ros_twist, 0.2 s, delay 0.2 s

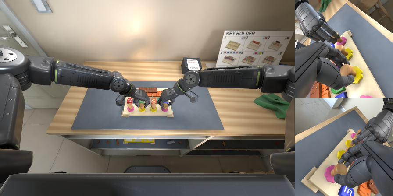R 444 -98 67, 0 -1 -100, -8 100 -1, 21, tips 12 22 104, 20 55 105, 5 55 106, -8 33 53, -17 33 47. L 445 31 65, 0 2 -100, -10 99 2, 21, tips 14 -23 104, 20 -57 105, 5 -57 105, -8 -34 51, -18 -33 47. Base. Head 0 54. Camera 127 -1 571, 59 0 -81, 0 -100 0

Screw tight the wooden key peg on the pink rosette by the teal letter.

right_twist: {linear: {x: 0.001, y: -0.001, z: -0.001}, angular: {x: -0.02, y: -0.01, z: -0.79}}
right_gripper: {position: 0.005}
right_thumb: {thumb_x: -0.004, thumb_y: 0.005, thumb_z: 0.001}
right_index: {index_x: 0.000, index_y: 0.000, index_z: 0.000}
right_middle: {middle_x: 0.000, middle_y: 0.000, middle_z: 0.000}
right_ring: {ring_x: 0.001, ring_y: -0.001, ring_z: -0.008}
right_little: {little_x: 0.000, little_y: 0.000, little_z: 0.000}
left_twist: {linear: {x: 0.004, y: 0.002, z: 0.000}, angular: {x: -0.02, y: -0.01, z: -0.68}}
left_gripper: {position: 0.006}
left_thumb: {thumb_x: -0.008, thumb_y: -0.002, thumb_z: 0.000}
left_index: {index_x: 0.000, index_y: 0.000, index_z: 0.000}
left_middle: {middle_x: 0.000, middle_y: 0.000, middle_z: 0.000}
left_ring: {ring_x: 0.004, ring_y: -0.005, ring_z: -0.005}
left_little: {little_x: 0.001, little_y: 0.000, little_z: -0.005}
cmd_vel: {linear: {x: 0.000, y: 0.000}, angular: {z: 0.00}}
head: {pan: 0.00, tilt: 0.00}
